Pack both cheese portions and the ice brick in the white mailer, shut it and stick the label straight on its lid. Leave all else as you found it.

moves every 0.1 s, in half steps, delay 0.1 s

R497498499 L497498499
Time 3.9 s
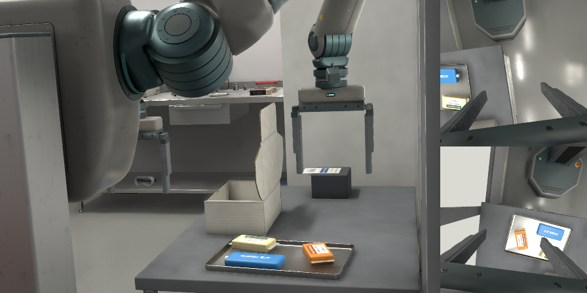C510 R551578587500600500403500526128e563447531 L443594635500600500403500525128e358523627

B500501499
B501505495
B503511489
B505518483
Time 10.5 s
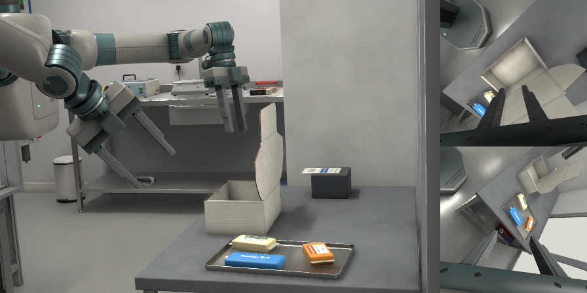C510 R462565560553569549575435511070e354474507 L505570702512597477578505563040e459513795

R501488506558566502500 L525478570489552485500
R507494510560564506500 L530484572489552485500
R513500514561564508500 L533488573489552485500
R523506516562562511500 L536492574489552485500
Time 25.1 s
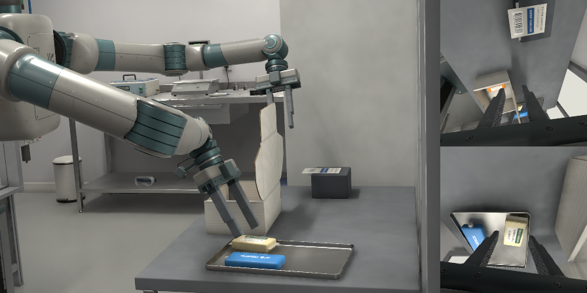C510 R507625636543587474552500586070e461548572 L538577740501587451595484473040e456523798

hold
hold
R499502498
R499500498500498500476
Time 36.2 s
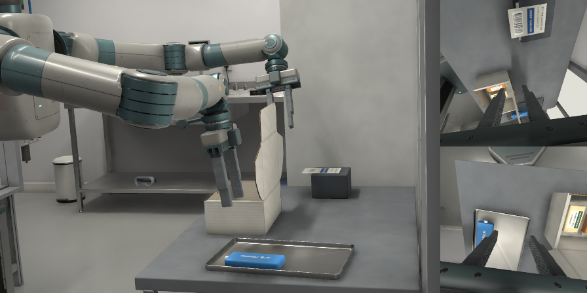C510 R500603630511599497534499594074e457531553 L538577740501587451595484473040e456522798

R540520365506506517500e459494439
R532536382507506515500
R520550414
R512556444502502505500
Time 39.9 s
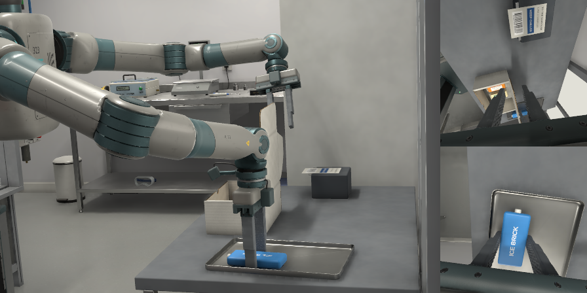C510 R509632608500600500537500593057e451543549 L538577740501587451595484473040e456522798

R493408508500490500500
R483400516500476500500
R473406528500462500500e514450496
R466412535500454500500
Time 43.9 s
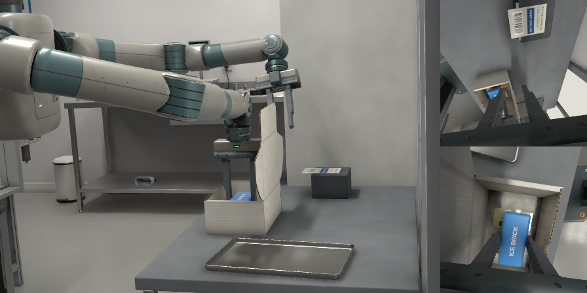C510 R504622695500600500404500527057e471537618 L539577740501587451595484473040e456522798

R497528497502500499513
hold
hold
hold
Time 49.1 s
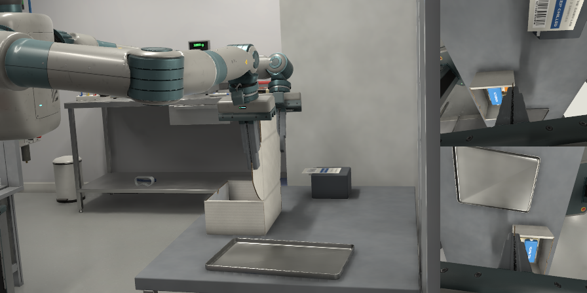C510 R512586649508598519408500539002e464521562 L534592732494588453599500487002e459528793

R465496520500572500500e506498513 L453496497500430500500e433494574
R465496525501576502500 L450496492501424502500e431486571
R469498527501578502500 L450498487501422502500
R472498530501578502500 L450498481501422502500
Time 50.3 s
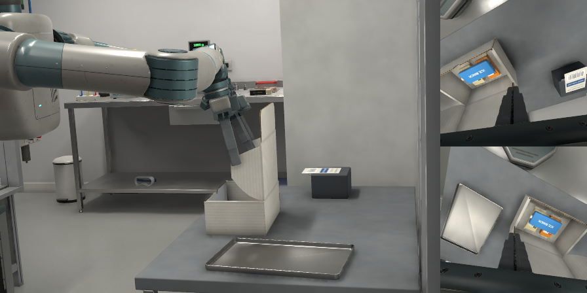C510 R502586664521598499502500600002e470523580 L516592724542588477549499587002e441528811

R490506531500554485500 L475508470494448487500
R483512525498542477500 L476514476491460480500
R477518522495530469500 L474520486489470472500
R468524517492518462500 L473526493486482465500
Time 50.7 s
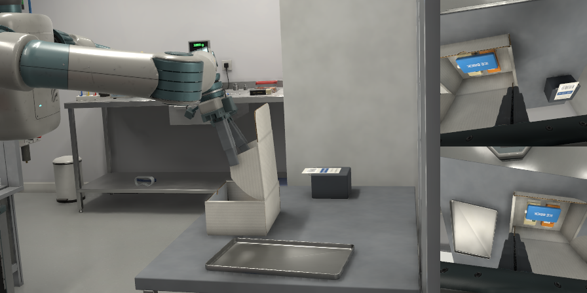C510 R501588668528596492529500596002e472525589 L513594720553584487524500597002e444534807

R465530514489510457500e504520548 L473532499485492458500e442556526
R463534510487504453500e505508555 L475536503486498454500e434558528
R464536508487500451500e507494565 L476538504487500453500
R468536506486496456500e508480571 L478538505489504457500
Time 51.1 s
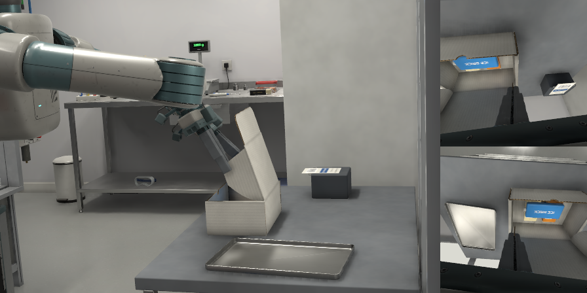C510 R496593671549586484534497594002e473528596 L510598720572568485518503598002e437543809

R472534502485494463522e507478569 L481536506493506461500
R480522500490494474500e504482553 L485526505497508473500
R488512497493496485500e502490530
Re501492513
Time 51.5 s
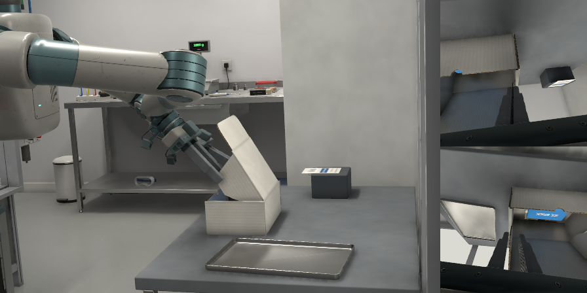C510 R492598671566573481531497595024e474525607 L508603721584550480522502598002e426551813

R494496496
R477474502e505462520
R459450506498498501506e508424532
R458438495496486506500e507404510
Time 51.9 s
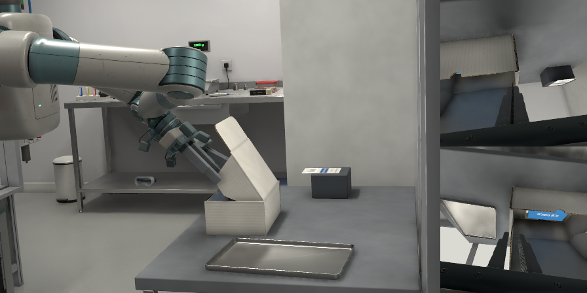C510 R491596671567572481531497595024e474523608 L508604721584550480522502598002e425551813

R469438475492474512507e505404467 Le502498499
R487448453489464518500e499410421
R501454440488458521505
R510458434486454522500
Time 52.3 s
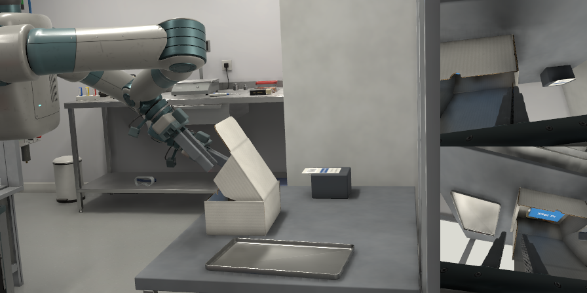C510 R487588668564575486518503598041e475509606 L507604721585549480522502597002e425551813

R512458435486454522506
R515458441486452522500
R518456448486454522505
R522456457487454524500
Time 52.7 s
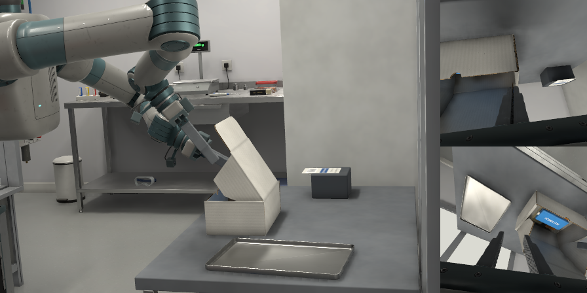C510 R489582659557582495492511599052e472497588 L507604721585549480522502598002e425551813

R526454466487454524504e463432418
R534454478487452524500e466436439
R539452489486452522503
R545450502488452521500
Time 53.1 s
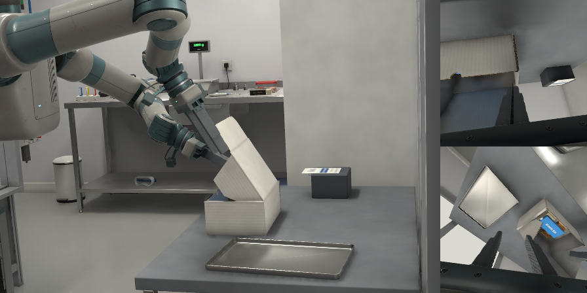C510 R494575654547588502467516593059e467487574 L507604721585549480522502598002e425551813

R549448511488452521504
R551450521488452521500
R552452527486452522504
R546458534486452522500
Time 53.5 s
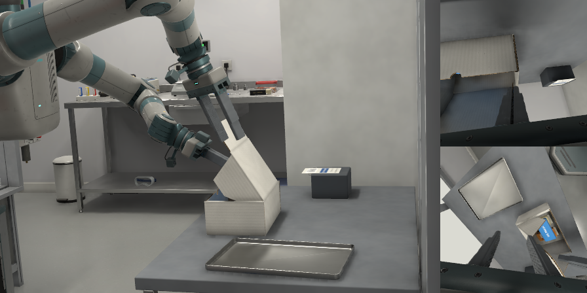C510 R502567656534594506440517578067e464479572 L507604721585549480522502598002e425551813

R541464541486452522503
R531474545486452522500
R524482553488452521503
R516490559488454521500
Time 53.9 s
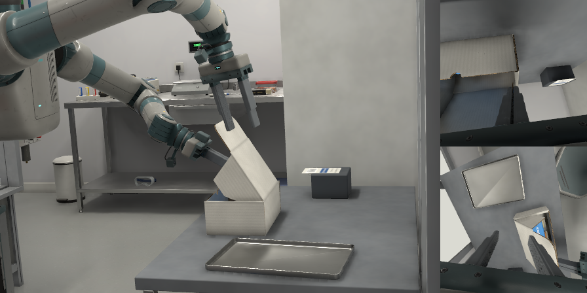C510 R508562663521598505421514559073e467479581 L507604721585549480522502598002e425551813

R510496566488454521503
R506500572486454522500e524520606
R504504577488454521500
R507508587490464516500
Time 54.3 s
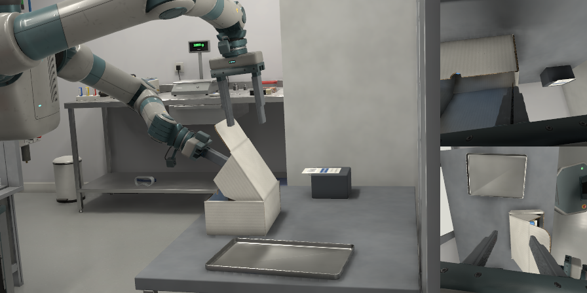C510 R510562672510600502409508540076e470481591 L507604721585549480522502598002e425551813

R506512592493476510500
R505510570
R501506541498494501500
hold
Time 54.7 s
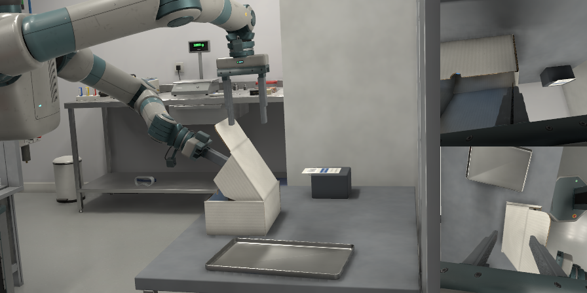C510 R511564686503600499404503527076e472485610 L507604721584549480522502597002e425551813

R499498503
hold
hold
R480510505501500502500
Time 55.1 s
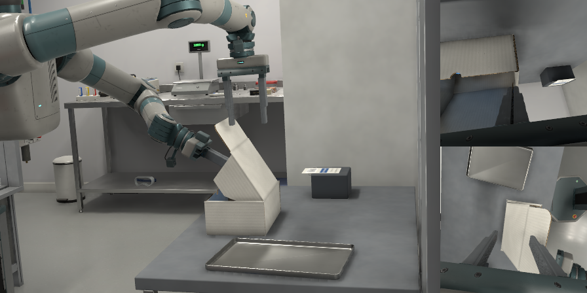C510 R512564686503600499404504526076e472486611 L507604721585549480522502598002e425551813

R465522509502500504503
R454536510503500507500e504520500
R454544510504500509505
R458556508504500514500
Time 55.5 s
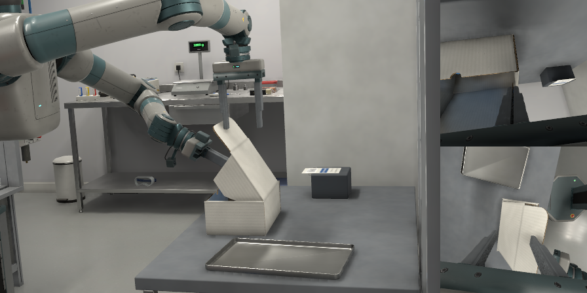C510 R507568688501600500404501526082e472487611 L507604721585549480522502597002e425551813

R461566507505500515504
R468574506506500517500
R473576503506500517500
R485574500506500519500
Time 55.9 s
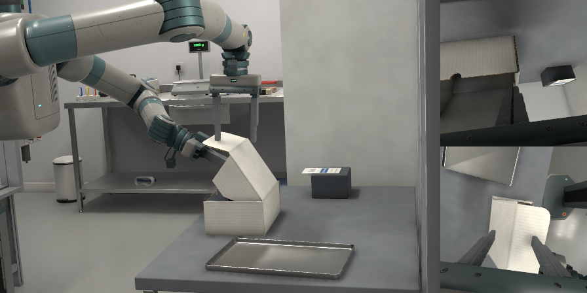C510 R502577689493600502404493526086e474493610 L507604721585549479523502597002e425552813

R497570497505500520500e506566517
R505562496505500520500
R511552495506500517497
R511538495
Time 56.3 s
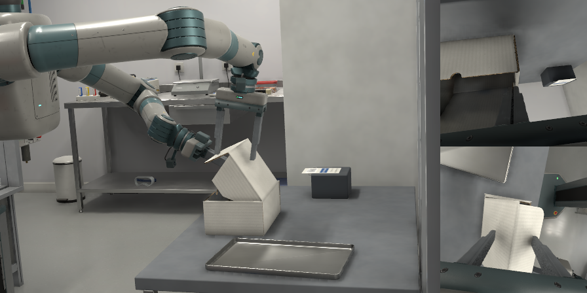C510 R502588689481598505406480526083e475505612 L507604721585549479523502597002e425551813

R508528494502500505500 L497500499501500502514
R506516495501500502500
hold
hold
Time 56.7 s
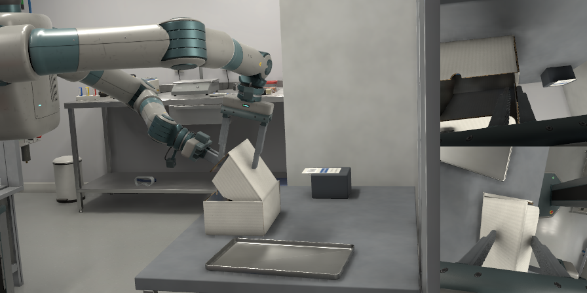C510 R503591689477597507406476526083e475509613 L507604721584550479523502597016e425551813

R500500496499500498497 L497496499
R500500496498500496500 L484496503
R503502497499500494495 L469496510
R503504497498500490500 L453494517
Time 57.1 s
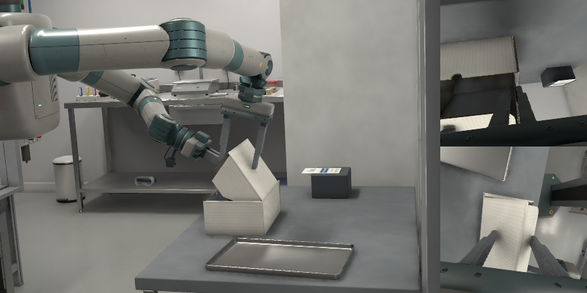C510 R503591689478597506406477526077e475509613 L506604721584550479523502597016e425551813

R503504497497500488495 L445492523
R503506497496500486496 L454490539
R501508497497500484497 L469488558
R497514497495500478500 L495482586
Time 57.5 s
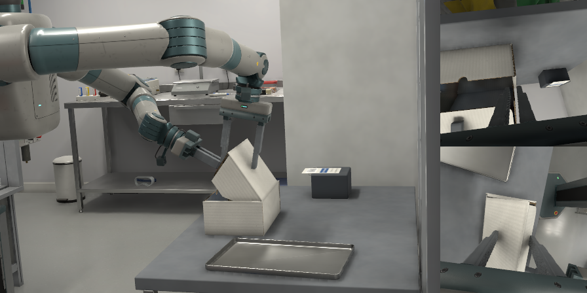C510 R504592689483598505405482526072e475507613 L499603725584550479523502597016e419549817

R491520500491500471500 L518478606502500499503
R485526500490500463500 L531476602513508499500
R481530502487500457500e497462517 L537476582523516498500
R479534503488500455500 L540476563533524496500
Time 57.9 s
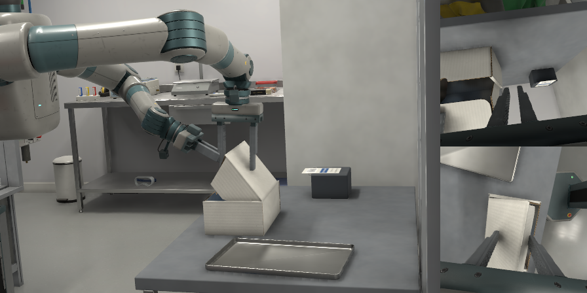C510 R503595689498600501404498527070e475504612 L501601740584550479524500597019e410538825

R479536503489500457500 L544476553539528493500
R479536503490498458500 L543478551541530493500
R481534502489498461500 L543478551541530493503
R483532501491498467500 L542478549541530494500
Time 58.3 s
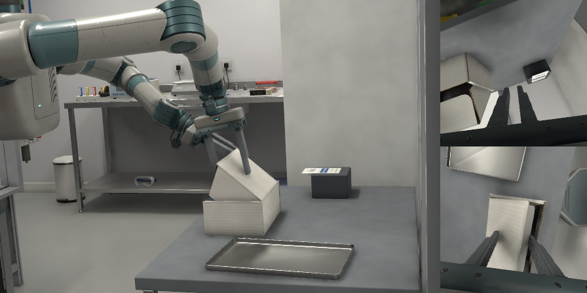C510 R500601690524597494407525526070e474498618 L509597750582552477540477589022e407529828

R486528502491500471500 L542480549543530494500
R489518500 L543482546543530494500
L546484543542530492503
L548488538541530493500e517476499
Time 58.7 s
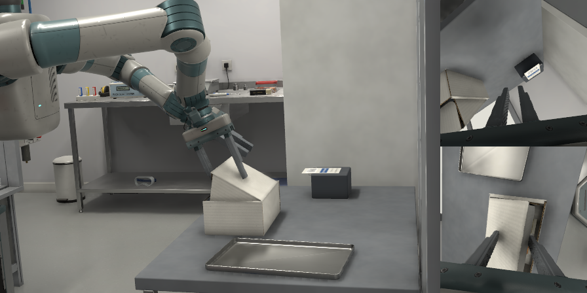C510 R499604690536593491411538525070e473498623 L515595757580555476550460576025e406525829

R495502498500500500500 L551492534541530493500
L553496529542530492500
L555502524543530494503
L556508516543530494500
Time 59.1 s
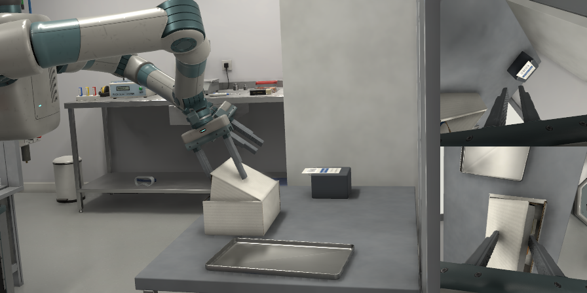C510 R498605690538592490411539525070e473499624 L523594762578557475559443557028e409522829

L560512512543528494500
L562516505542528492500
L563518502542528492504
L564522501542530492500
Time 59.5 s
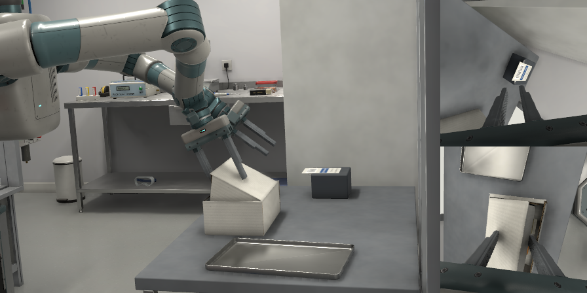C510 R498605690538592490411539525070e473499624 L532597764576560476564431533032e416521826

L564524501541530494500
L564522501541530494500
L564522500541530494500
L559524500541528493500
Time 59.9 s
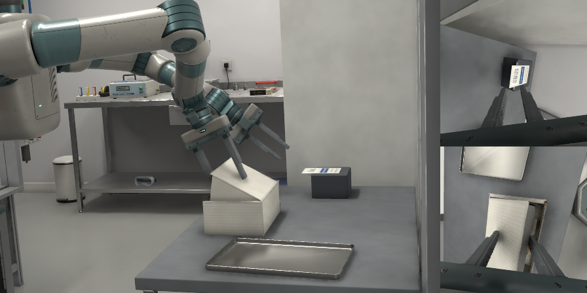C510 R498605690538592490411539525070e473498624 L543601765575563478565424506032e426521822

L552530498536524492503
L543538498526516495500
L531546497
L520536495
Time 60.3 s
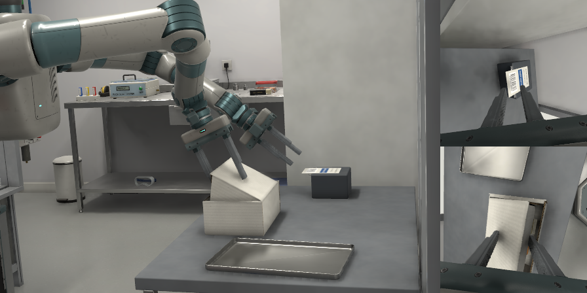C510 R498605690538592490411539525070e473498624 L551606765574564479562423484032e435520816

hold
hold
L497500499
hold
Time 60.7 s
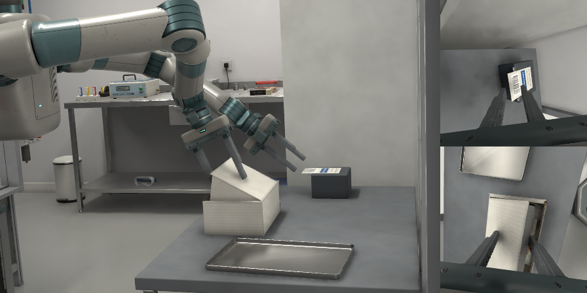C510 R498605690538592490411539524070e473498624 L553610765574564480562423483035e438523814

hold
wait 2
R487498495504500518508e502502486 L509506496
R480498494506500532522 L519514494500502500500
R476494496510500542500 L528520489
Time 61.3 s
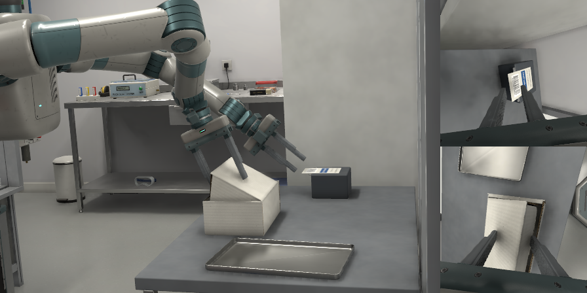C510 R497605690534593491410536525092e473498623 L554610765574564480562423483035e438523814

R473496499512500545508 L531522490
R469504503513500543500 L526518490498502501500
R469510505511500539500 L519514494
R469524505509500529500 L514502496
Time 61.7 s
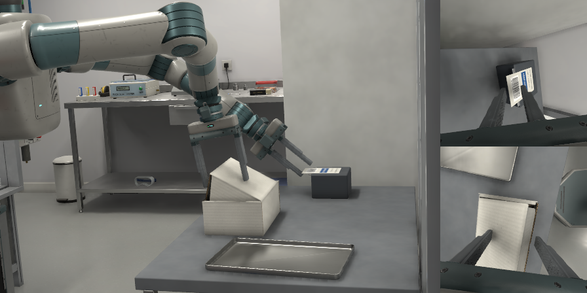C510 R494604690513599496404514526101e474501617 L558614764573565479562424482035e443525810

R476530504506502519500 L512490497
R482532504 L509478496
R487530501 L505472496502500499475
R491526500 L498476496
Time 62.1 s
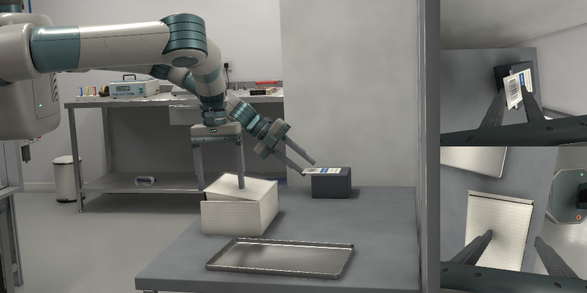C510 R491609691504600499404504527101e475506614 L560613763573565478562424482035e445524808

R493522499 L498480496500500500467
R496518500 L497490497500500500500
R495514498
hold
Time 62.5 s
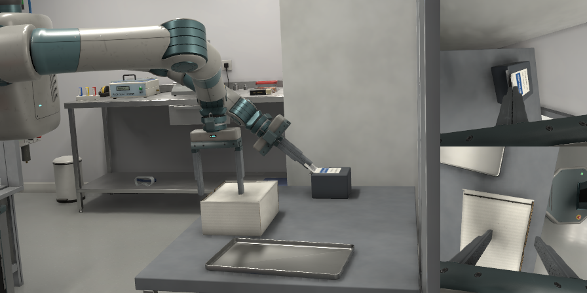C510 R491612691504600499404504527100e475509615 L561610763573565479562424482000e445522809

hold
hold
R497480497 L495488498
R499454492500500504475e499472494 L495478498
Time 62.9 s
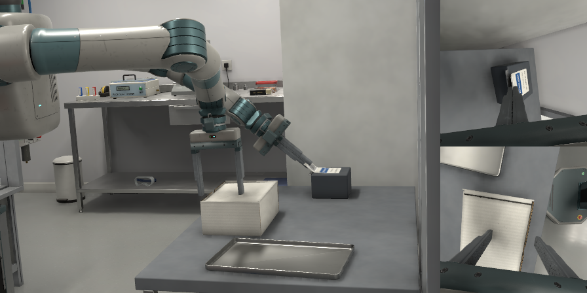C510 R491612691504600499404504527100e475509615 L561610763574564479562423482000e445522809

R512428473 L497460497
R525416449502500504460 L502442495e513450494
R539424421502500504466 L512418492
R550440403502500505463 L523398483
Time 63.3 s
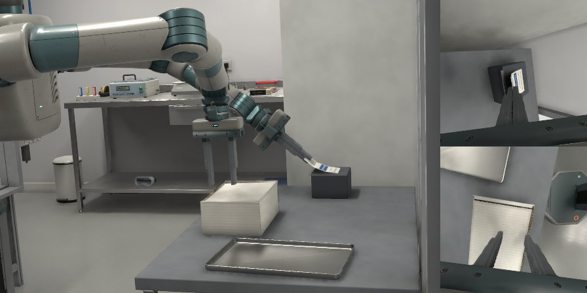C510 R493602687502600499404502527041e475504611 L561605763574564478562423482000e445518810

R555456398 L511394462
R553466403500502504486 L487400438
R545472420 L449430418
R533476437499502503500 L421458404
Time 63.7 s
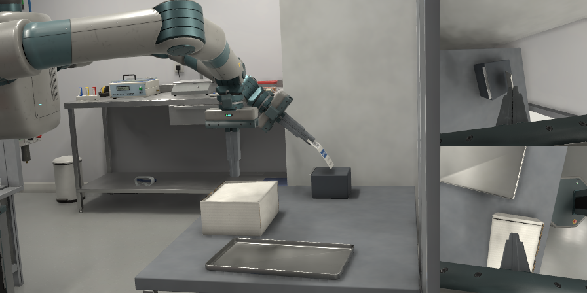C510 R502596672500600500404500527000e474500598 L562590757573564478562423482000e446507808

R519484459 L403482397
L396494391
L393498390e500528500
L392500389e511522491
